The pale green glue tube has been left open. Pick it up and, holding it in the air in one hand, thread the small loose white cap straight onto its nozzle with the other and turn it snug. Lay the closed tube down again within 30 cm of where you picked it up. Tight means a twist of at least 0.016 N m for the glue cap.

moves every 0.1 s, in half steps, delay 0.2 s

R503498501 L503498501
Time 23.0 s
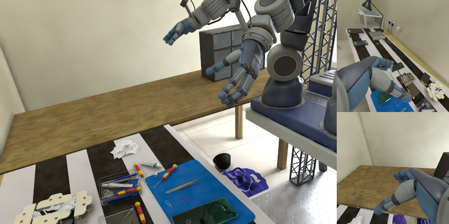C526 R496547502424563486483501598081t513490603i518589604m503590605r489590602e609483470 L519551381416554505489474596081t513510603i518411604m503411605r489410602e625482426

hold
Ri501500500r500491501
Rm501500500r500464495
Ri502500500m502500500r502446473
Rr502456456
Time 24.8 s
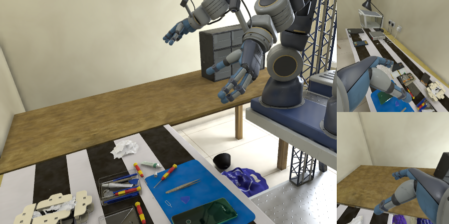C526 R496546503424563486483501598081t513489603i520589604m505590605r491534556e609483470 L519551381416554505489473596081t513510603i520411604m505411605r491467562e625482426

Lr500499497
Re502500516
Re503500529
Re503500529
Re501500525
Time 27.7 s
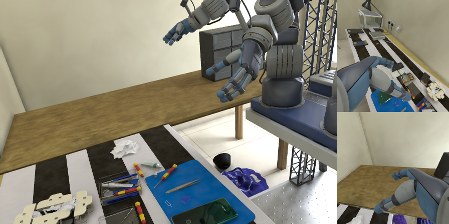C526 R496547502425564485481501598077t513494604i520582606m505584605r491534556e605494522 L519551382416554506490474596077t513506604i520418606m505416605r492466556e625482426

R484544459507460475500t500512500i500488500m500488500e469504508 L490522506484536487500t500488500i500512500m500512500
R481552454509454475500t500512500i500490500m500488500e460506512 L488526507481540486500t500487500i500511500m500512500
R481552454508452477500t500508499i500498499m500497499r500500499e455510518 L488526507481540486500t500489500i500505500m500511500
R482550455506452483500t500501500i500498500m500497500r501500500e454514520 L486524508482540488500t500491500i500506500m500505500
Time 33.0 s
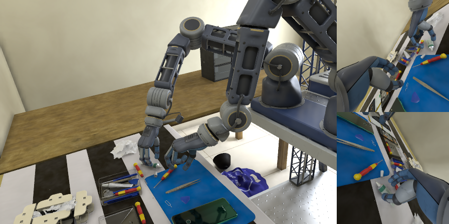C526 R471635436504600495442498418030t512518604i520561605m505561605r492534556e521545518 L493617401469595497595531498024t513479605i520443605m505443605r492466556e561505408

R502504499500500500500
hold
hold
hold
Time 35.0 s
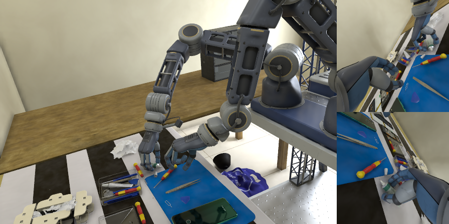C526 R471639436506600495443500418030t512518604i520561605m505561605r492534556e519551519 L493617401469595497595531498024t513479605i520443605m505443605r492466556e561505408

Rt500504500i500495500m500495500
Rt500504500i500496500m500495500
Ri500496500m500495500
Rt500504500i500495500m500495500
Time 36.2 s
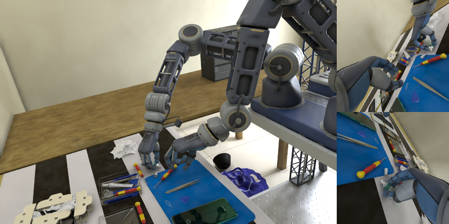C526 R471639436507600496443501418014t513526604i520553605m505553605r492534553e519551519 L493617401469595497595531498024t513479605i520443605m505443605r492466556e561505408

Rr500500498
hold
Rr500500498
hold
hold
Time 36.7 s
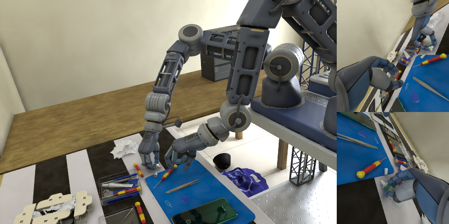C526 R471639436507600495443500418014t513526604i520552605m506553605r492534550e519551519 L493617401469595497595531498024t513479605i520443605m505443605r492466556e561505408

R503498501r500501498
R503492501
R503478501501504502500
R500462500499508503500
R501454502498518505500r500501499e513446490
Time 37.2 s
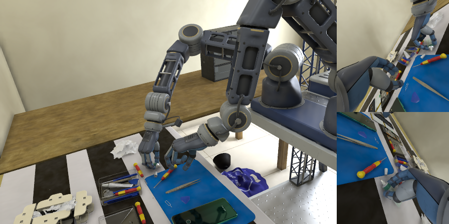C526 R471638436507600496442501418014t513526604i520552605m506553605r492535548e519551519 L493617401469595497595531498024t513479605i520443605m505443605r492466556e561505408

R503454503496528506500e516452498
R505462502492534507500e517494526
R503472503487538510500e515538548
R501476504479542513500e516570561
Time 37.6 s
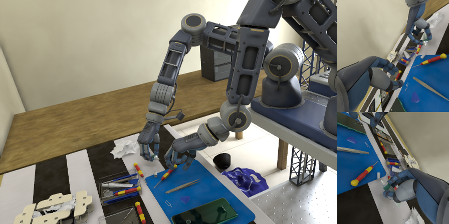C526 R471629437503600493431497428014t513526604i520552605m506553605r492536547e522541519 L493617401469595497595531497024t513479605i520443605m505443605r492466556e561505408

R502476506470544512500e521578563
R503478507461540511500e526576559
R503480507454536510500e527574552
R503480507448530506500e528560543
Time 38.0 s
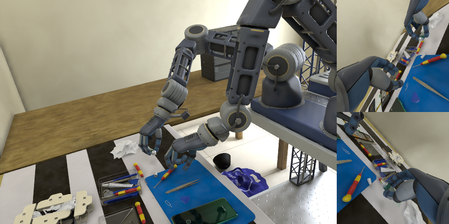C526 R471624437491597476413480454014t513526604i520552605m506553605r492536547e526553530 L493617401469595497595531498024t513479605i520443605m505443605r492466556e561505408

R503484507445524503500e527536535
R503486507444518499500e523518525
R500486506441514498500e515508516
R500486506442508495500e511502511
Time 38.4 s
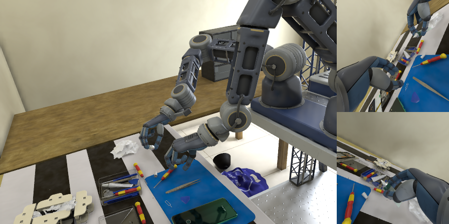C526 R471621438479581445407466484014t513526604i520552605m506553605r492536547e532565540 L493617401469595497595531498024t513479605i520443605m505443605r492466556e561505408

R500486506443502493500e507504508 L499498503
R499488507447496491500e507510508 L495502509
R500486504449490490500e500508500 L488502518503500501500
R500488504452486489500e497508497 L483506526
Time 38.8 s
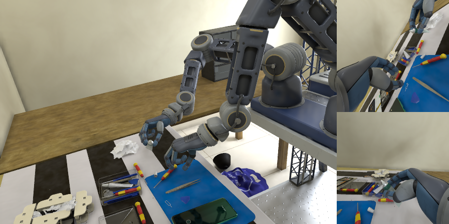C526 R471617438479553418405468503014t513526604i520552605m506552605r492536547e535566543 L493617401469595497595531498024t513479605i520443605m505443605r492466556e561505409

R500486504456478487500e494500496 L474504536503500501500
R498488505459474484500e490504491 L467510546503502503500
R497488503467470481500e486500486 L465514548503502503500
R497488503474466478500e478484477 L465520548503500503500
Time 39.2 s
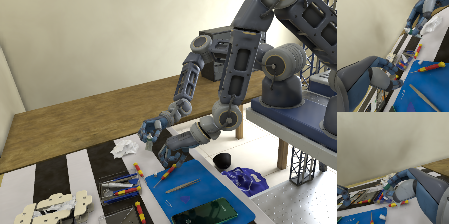C526 R470614439494524403403477500014t513526604i520552605m506552605r492536547e534567543 L488618408468595499595532498024t513479605i520443605m505443605r492466556e559507412

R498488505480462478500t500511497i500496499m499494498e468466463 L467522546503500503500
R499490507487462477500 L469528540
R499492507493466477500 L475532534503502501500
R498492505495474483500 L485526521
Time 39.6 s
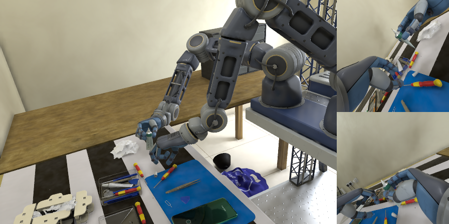C526 R470612440521505402403490478014t512526604i520552605m505552605r492536547e530564537 L480623418467594501594534498024t513479605i520443605m505443605r492466556e553513417

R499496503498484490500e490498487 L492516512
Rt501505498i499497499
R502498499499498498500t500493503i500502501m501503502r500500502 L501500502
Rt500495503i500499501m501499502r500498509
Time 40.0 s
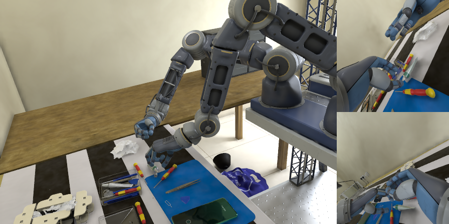C526 R470611442537500407407500463000t513536602i520548604m505547603r492536547e525559531 L476628423466594502594534498024t513479605i520443605m505443605r492466556e549519420

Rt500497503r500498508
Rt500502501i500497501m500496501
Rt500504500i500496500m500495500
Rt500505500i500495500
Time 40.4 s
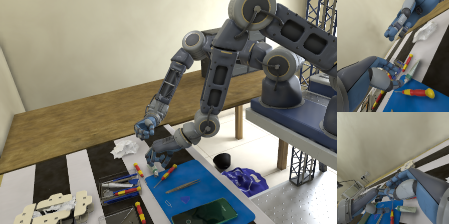C526 R470611441538499408408501462003t513531604i520548605m506546605r492534555e525560531 L476628423466594502594534498024t513479605i520443605m505443605r492466556e549519420

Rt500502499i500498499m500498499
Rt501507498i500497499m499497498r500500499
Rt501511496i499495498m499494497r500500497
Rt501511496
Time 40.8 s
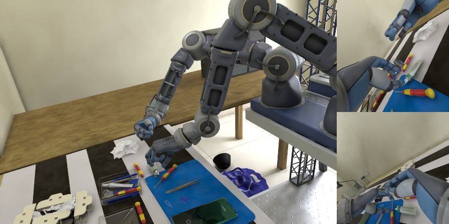C526 R470611441538499407407501462000t513535604i520544605m506543605r492534555e525560531 L476628423466594502594534498024t513479605i520443605m505443605r492466556e549519420

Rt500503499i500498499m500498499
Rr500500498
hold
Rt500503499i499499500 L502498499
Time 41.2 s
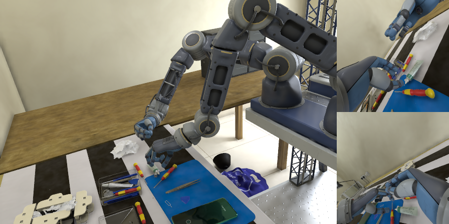C526 R470611441538499407407500462000t513537604i520543605m505542605r492534552e525560531 L476628422466594502594534498024t513479605i520443605m505443605r492466556e549519420

R504498499505500502500t500497500i500504501m500504500r500500501 L506494493
R505500496515500505500t500488501i500512501m500511501r500500503 L511490485
R505500491525500509500t500482501i501513501m500515501r500500504e508474503 L517482472
R506502489536502514500i500513499m500515500e512462504 L521476461
R508504488543502517500t500491500i499508500e510446494 L529474450
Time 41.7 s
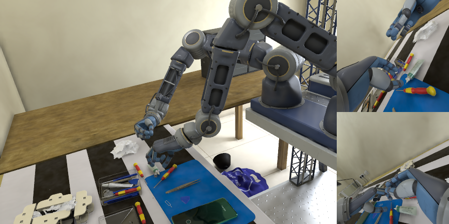C526 R470611441538505408407501462001t513533604i520547606m505546605r492534552e525557530 L477627421466594502594534498024t513479605i520443605m505443605r492466556e550518419

R509504486549502521500e512442491 L533474442
R509504484550502523500i500502500e512452493 L536476438
R509506486549502526500 L536480440
R509508486547502526500 L533484448
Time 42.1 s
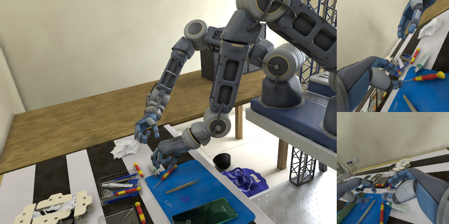C526 R472613438534537413407501464029t513519605i520560606m505561605r492534555e527547530 L483623411466594502594534498024t513479605i520443605m505443605r492466556e554513412

R509510486548502528500 L526486457
R511512485546502529500 L519492471
R511514485547500531500e496528512 L511494485
R509516486545502532500e489536504 L506496493
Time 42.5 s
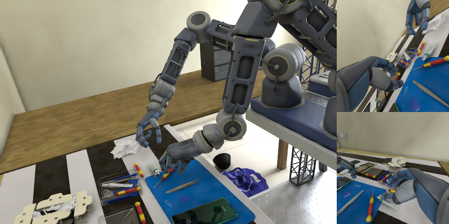C526 R473617436522570432407495464030t513518605i520561605m505561605r492534555e530541529 L489619400466594502594534498024t513479605i520443605m505443605r492466556e558509404

R509518486542504535500e483534494
R510520487541506538500e476534484
R509520486539506538500
R509520486533506534500
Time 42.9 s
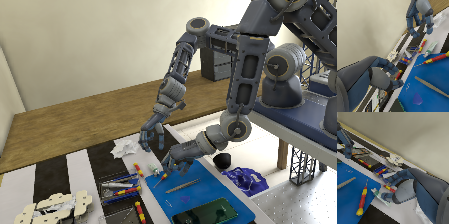C526 R474621434502591459409485462030t513518605i520561605m505561605r492534555e528548530 L491619397466594502594534498024t513479605i520443605m505443605r492466556e559508402

R509518490527506530500
R506512493520506522500
R505506496512504513500
R504502499507502506500
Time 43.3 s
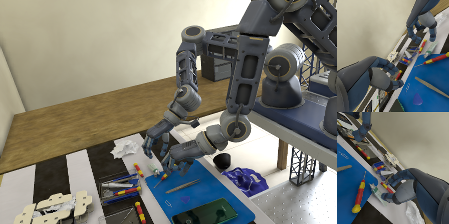C526 R475626432477596483413472461030t513518605i520561605m505561605r492534555e522554524 L490619397466594502594534498024t513479605i520443605m505443605r492466556e559508403

hold
hold
hold
R499502498498498494500
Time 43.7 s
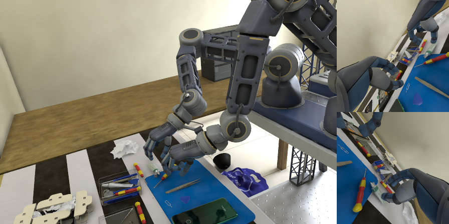C526 R475627431470595489414468461030t513518605i520561605m505561605r492534555e520555522 L490619397466594502594534498024t513479605i520443605m505443605r492466556e559508403

R497506497495496487500
R492510497492494475500e503480497
R487516494490494465500e501468491
R484522493488492460500e497470482
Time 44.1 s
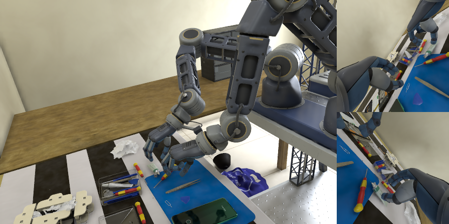C526 R475628431475596487413472460030t513518605i520561605m505561605r492534555e520555522 L490619397466594502594534498024t513479605i520443605m505443605r492466556e559508403

R486526493489492461500e494490485
R490524496491494471500e493514494
R495522498493496483500e494528500
R499518498497498493500e494526502
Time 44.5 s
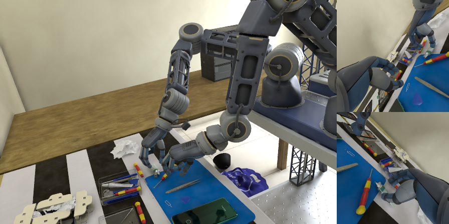C526 R473633429503598479410493456030t513518605i520561605m505561605r492534555e519550519 L490619397466594502594534498024t513479605i520443605m505443605r492466556e559508402

R500512500
hold
hold
hold
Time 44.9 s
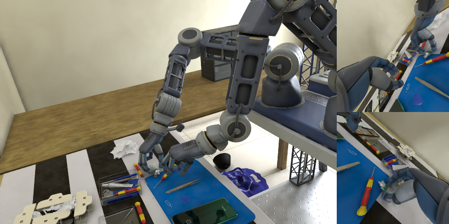C526 R472637429511597476411499455030t513518605i520561605m505561605r492534555e518555519 L491619397466594502594534498024t513479605i520443605m505443605r492466556e559508402

R504500499
R504502500
R504506500
R504506500
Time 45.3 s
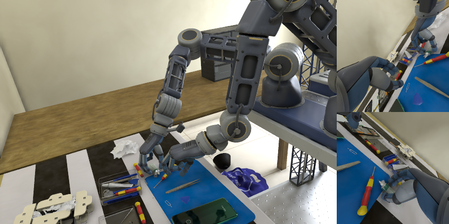C526 R472637428511597476411499455030t513518605i520561605m505561605r492534555e518555519 L490619397466594502594534498024t513479605i520443605m505443605r492466556e559508402

R504506499
R502506499
R503506501
R502498499
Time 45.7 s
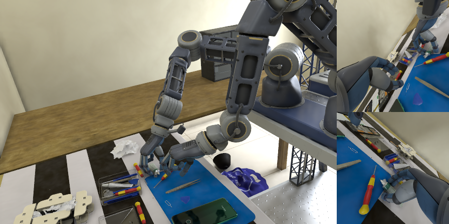C526 R473639428511597476411499455030t513518605i520561605m505561604r492534555e518557520 L490619397466594502594534498024t513479605i520443605m505443605r492466556e559508402

R503498501m500501501
Rm500500501
Rm500500501
hold
Rm500500501
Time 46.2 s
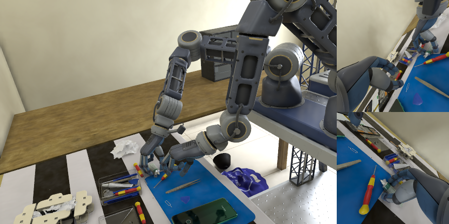C526 R473639428511597476411499455031t513518605i520561605m506561605r492534555e518557520 L490619397466594502594534498024t513479605i520443605m505443605r492466556e559508402

Rt500505500i500497500m500497501
Rt500506499i500495500m500495500
Rt499506500m500494500
Rt499505500i500495500m500494500
Ri500495500m500495500
Rt500500499i500495500m500494500
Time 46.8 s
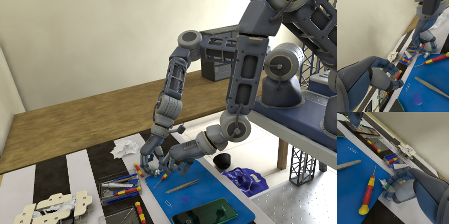C526 R473638428510597476411499455022t513523604i520557605m506557605r492534555e518557520 L490619397466594502594534498024t513479605i520443605m505443605r492466556e559508402

Rt500503499i500499500m499498499
Rt501508498i499498499m499498499r500500499
Rt501513497i499497499m499497498r500500497
Rt501514496i499496498m500495498
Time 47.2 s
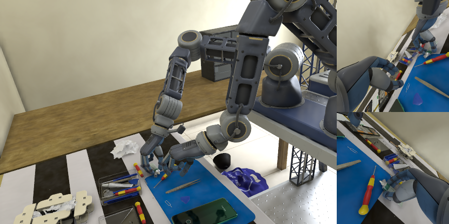C526 R472638428510597476411499455018t512523605i520553606m506554606r492534555e518557520 L490619397466594502594534498024t513479605i520443605m505443605r492466556e559508402

Ri499495498
Rt501511497r500500498
Rr500500498
Rr500500498
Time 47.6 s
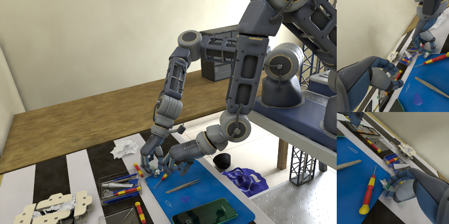C526 R473639428511597476411499455016t512526604i520554605m506554605r492534552e518557520 L490619397466594502594534498024t513479605i520443605m505443605r492466556e559508402

hold
Rr500500498
R502496499
R502492499
R503480501497500499500r500501499
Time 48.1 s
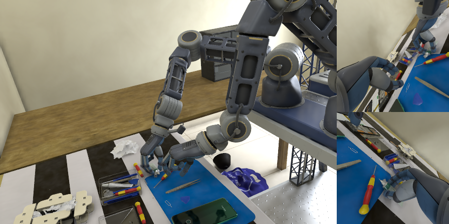C526 R473639429511597476411499455016t512526604i520554605m506554605r492534549e518557520 L490619397466594502594534498024t513479605i520443605m505443605r492466556e559508402

R501466502495502498500t501508498i500496499m499496499r500501499
R500452506485504495500
R500446511475506493500r500501499
R502450516463506489500t500508498e530492544
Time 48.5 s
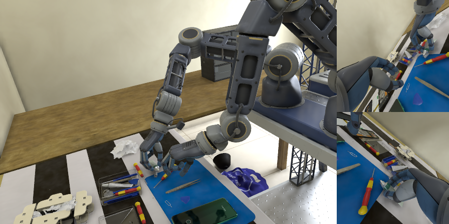C526 R473634429512596474410499456016t512525604i520554605m505554605r492535548e519554521 L490619397466594502594534498024t513479605i520443605m505443605r492466556e559508402

R503454518454508486500e531504546
R502462521453508484500e530492538 L501498502
R500468517455506484500 L498498505
R498468518455506484500e505424470 L494500513
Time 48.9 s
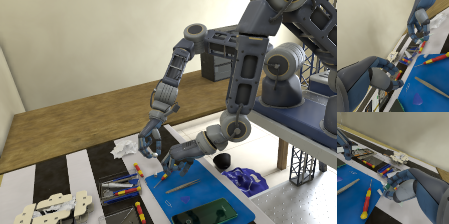C526 R473623431518583447408495461016t512525604i520554605m505554605r492536547e525552530 L491619397466594502594534498024t513479605i520443605m505443605r492466556e558508402

R497462520450506483500 L486500525
R505466524446502478500e508506514 L480502540
R503464525446500478500e504528522 L470504555
R504470526445498477500 L467510563
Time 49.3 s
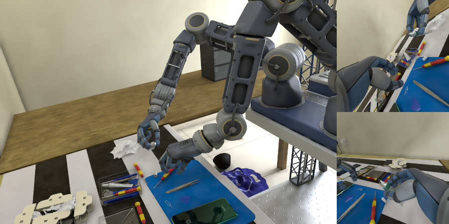C526 R473616435524557421406495467016t512525604i520554605m505555605r492536547e528542528 L488619401466594502594534498024t513479605i520443605m505443605r492466556e558509404

R503474529445494477500 L465516563
R504478531450492477500 L467522558500498500500
R504484531455492479500 L474528549
R503490529464494484500 L480528536
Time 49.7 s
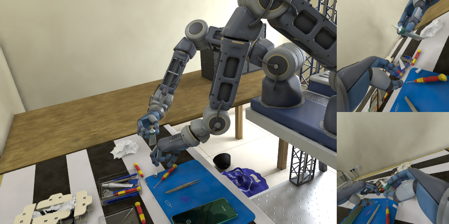C526 R473609440533517407406498466016t512525604i520554605m505555605r492536547e528549532 L481622414466594502594534498024t513479605i520443605m505443605r492466556e554512413

R504494520474496489500 L487520522
R502496510484496493500 L494512513
R501498504 L499504507
hold
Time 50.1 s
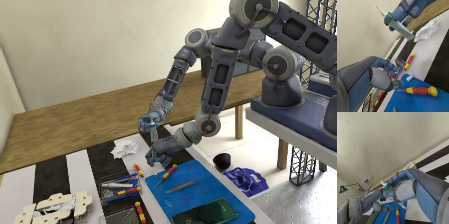C526 R474606446537491408407500462016t512525604i520554605m505554605r492536547e528558535 L477627421466594502594534499024t513479605i520443605m505443605r492466556e549518419

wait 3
L501498497
R503496497
L501498497
hold
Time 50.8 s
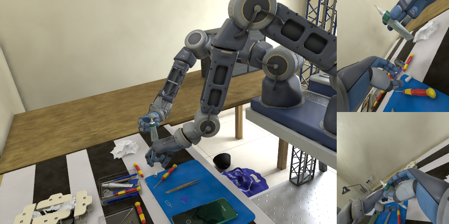C526 R474606446538489408408500462016t512525604i520554605m505555605r492536547e528559535 L476628422466594502594534498024t513479605i520443605m505443605r492466556e549519420

hold
L501500502500500496500
L497502503500500489500
L491506504497500477500
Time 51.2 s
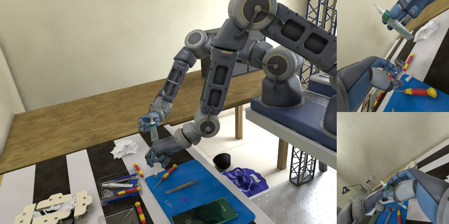C526 R474606446538489408408500462016t512525604i520554605m505555605r492536547e528559535 L476628422467594502594533499024t513479605i520443605m505443605r492466556e549519419

L485512506498500468500
L483516507497500467500
L487520505498500468500
L491522506499500477500
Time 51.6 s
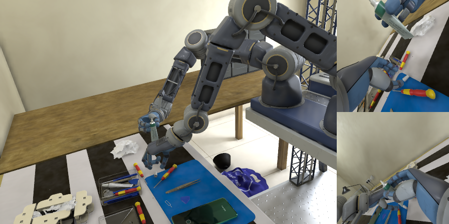C526 R474606446538489408408500462016t512525604i520554605m505555605r492536547e528559535 L474631423484599501599516498024t513479605i520443605m505443605r492466556e549519420

L497520503499500486500
L499514503
L500508500
L502504499
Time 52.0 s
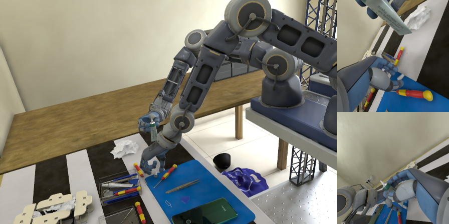C526 R474606446538489408408500462016t512525604i520554605m505555605r492536547e528559535 L473635424500600500600500498024t513479605i520443605m505443605r492466556e546522420

hold
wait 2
L502500499
L500504500
L500506500
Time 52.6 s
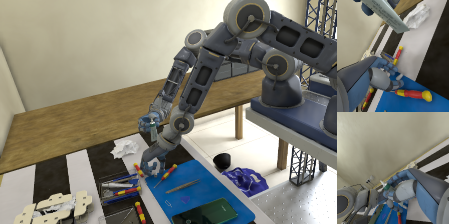C526 R474606446538489408408500462016t512525604i520554605m505555605r492536547e528559535 L473637424499600500600501498024t513479605i520443605m505443605r492466556e546523420

L502506499
L502506499
L502506499
L502506499
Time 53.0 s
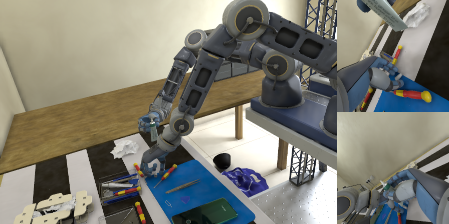C526 R474606446538489408408500462016t512525604i520554605m505555605r492536547e528559535 L473638424499600500600501498024t513479605i520443605m505443605r492466556e545524420

L502498499
hold
hold
hold
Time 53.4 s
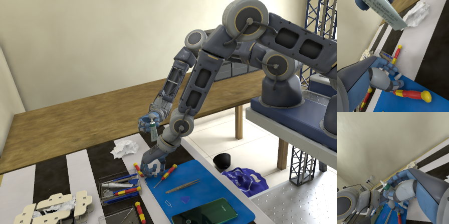C526 R474606446538489408408500462016t512525604i520554605m505555605r492536547e528559535 L472638423500600500600500498024t513479605i520443605m505443605r492466556e545525420

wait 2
Lt500495499i500503500m500503500
Lt500494500i500504500m500504500
Li500504500m500504500
Lt500496500i500504500m500504500
Lt500495500i500504500m500504500
Lt500495500i500504500m500504500
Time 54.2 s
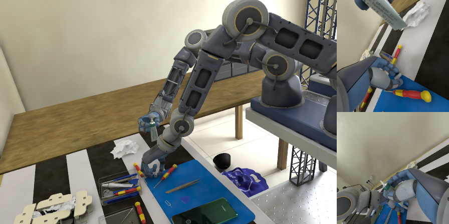C526 R474606446538489408408500462016t512525604i520554605m505555605r492536547e528559535 L472638423499600500600501498016t513475605i520446605m505446605r492466556e545525420

Lt500495500i500505500m500505500
Lt500494499i500505500m500505500
Lt500493499i500505500m500505500
Lt500495498i500501499m500501499
